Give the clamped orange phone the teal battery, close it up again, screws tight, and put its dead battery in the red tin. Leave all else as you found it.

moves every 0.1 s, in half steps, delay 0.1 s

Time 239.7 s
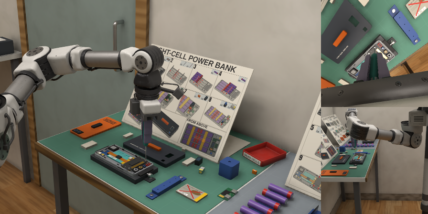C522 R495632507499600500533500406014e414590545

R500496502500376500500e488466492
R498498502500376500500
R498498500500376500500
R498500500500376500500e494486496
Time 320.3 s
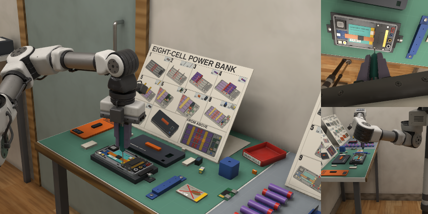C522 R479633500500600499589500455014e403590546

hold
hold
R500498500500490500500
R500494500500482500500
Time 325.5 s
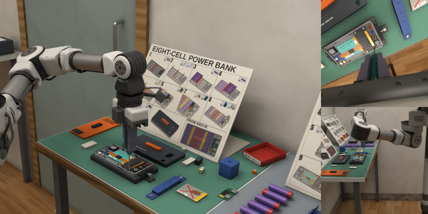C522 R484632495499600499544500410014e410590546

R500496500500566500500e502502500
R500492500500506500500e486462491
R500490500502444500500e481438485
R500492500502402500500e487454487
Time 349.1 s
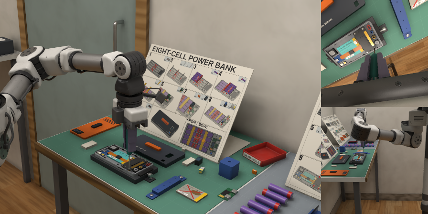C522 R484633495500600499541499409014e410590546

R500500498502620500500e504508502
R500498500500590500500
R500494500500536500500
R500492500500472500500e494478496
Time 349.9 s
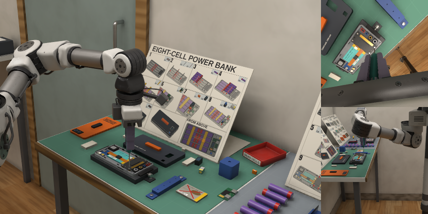C522 R484631495500600500529500404014e409585544

R500500500498376500500e490476492
R500500500498376500500e490482494
R498500500500376500500e496498500
R498498502500376500500e500506502
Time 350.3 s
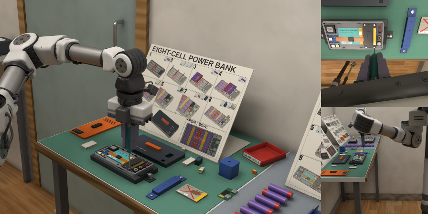C522 R484631496499600499592500461014e407580543

R498500500500376500500e500502500
R500500500500376500500e500502500
R498498498500376500500e498494498
R500498498500376500500e500500500
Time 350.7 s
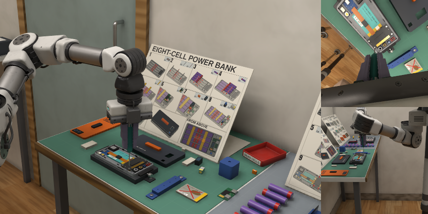C522 R484631495499600499590501545014e407580543

R498498500500374500500e498496498
R500500500500374500500e500500500
R500500500500374500500e502506502
R500500498500376500500e502500500
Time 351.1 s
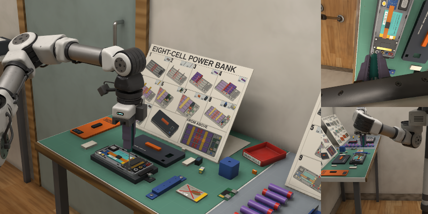C522 R483630495499600499523501597014e406579543

R500500498500376500500e502502500
R500498498500376500500e500496498
R500500498500376500500e500498498
R500498500500374500500e504504500
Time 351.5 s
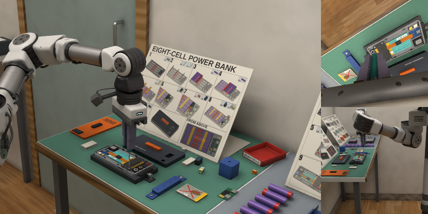C522 R483630495500600499441501580014e407580543

R500498500500374500500e502498498
R502498500500402500500e500490496
R500500500500448502500
hold
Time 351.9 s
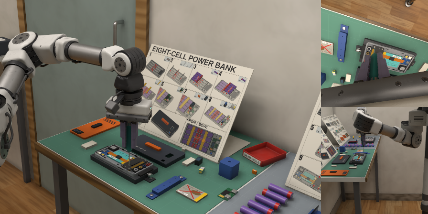C522 R484630495500600499402500518014e406579542

R500500500500498500500
hold
R500500500
R500506500500494500500
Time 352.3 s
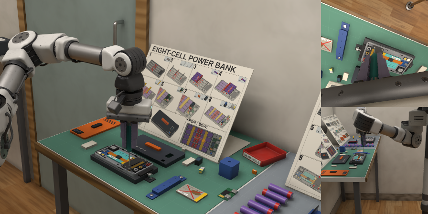C522 R484630495499600499401500515014e406578542

R500512500500490500500
R500514500500490500500
R500510500500500500500
R500506500500522500500
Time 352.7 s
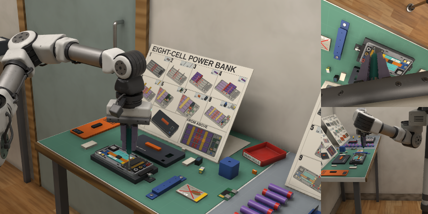C522 R484632495499600499400500510014e406578542

R500504500500550500500
R500502500500584500500e515546515
R500500500500608500500
R500500502500622500500
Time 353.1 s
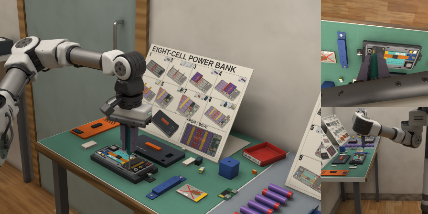C522 R484633495499600500413500550014e408582544

R500500502500626500500e508528508
R500500502500626500500e502514504
R500500502500624500500e496496500
R500500502500626500500e500506502
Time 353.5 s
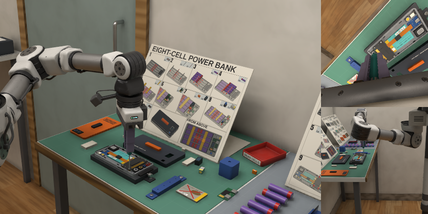C522 R483633495499600500483500598014e410589546

R500500502500626500500e498498500
R500500502500626500500e498498500
R500500502500624500500e496496500
R502500500500626500500e502500500
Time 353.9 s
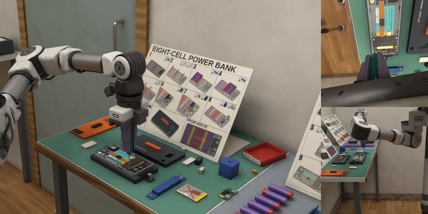C522 R483633495499600499565501576014e410590546

R502500500500626500500e504502500
R502500500502626500500e500496500
R502500500500626500500e502502500
R502500500500626500500e500498500
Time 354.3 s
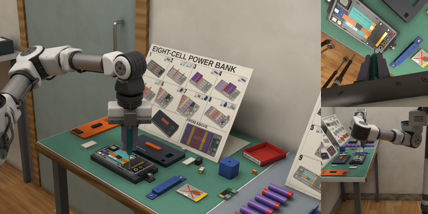C522 R484633495499600499600501500014e410590546

R502500500500620500500e504502500
R500500500500580498500
hold
hold
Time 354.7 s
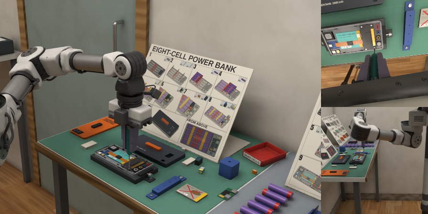C522 R484633495499600499578500438014e410590546

hold
hold
R500500500500502500500
R500502500
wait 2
R500496500502492500500
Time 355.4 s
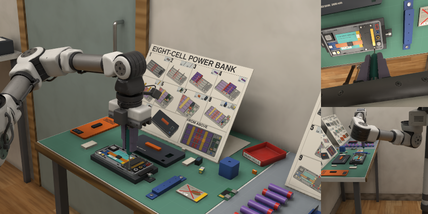C522 R484633495499600499578500437014e410591546

R502490500502484500500
R510472500500486500500
R524462501
R562468507500502500500
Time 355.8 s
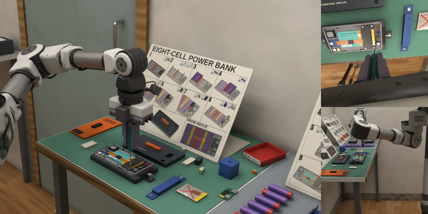C522 R485629495499600499582500443014e411588545

R598484510500506500500
R620494513500508500500
R624496513500508498500
R623496515500508498500
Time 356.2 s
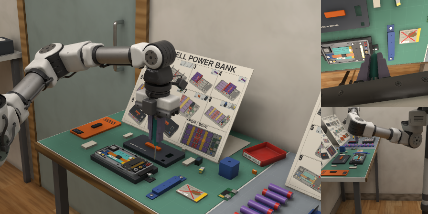C522 R504626498499600499580501440014e425586542

R623496515502508498500
R623496515502508498500
R626496513502508498500
R626496513500508498500
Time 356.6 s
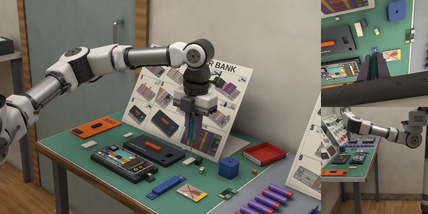C522 R529625500498600499577501436014e444586533

R620498513500508498500
R598506512
R570514509502504498500
R538512506
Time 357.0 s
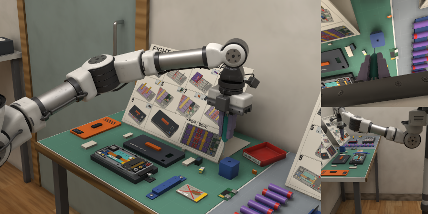C522 R551626502498600499574501433014e463587519

hold
R502500500500500498500
hold
hold
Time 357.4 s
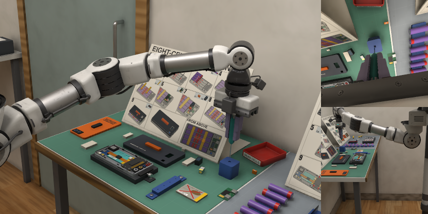C522 R554627503499600500573500432014e466588516

R502514500
R502530500
R502542500
R500546500
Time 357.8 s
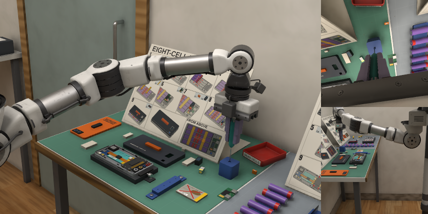C522 R554631503499600499573500432014e466589516

R500546502
R500542502
R500526500
hold
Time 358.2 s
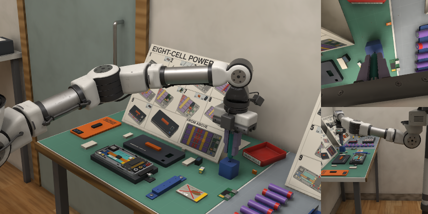C522 R554639503499600499573500432014e466594518

hold
R500502500500500500521
hold
hold
hold
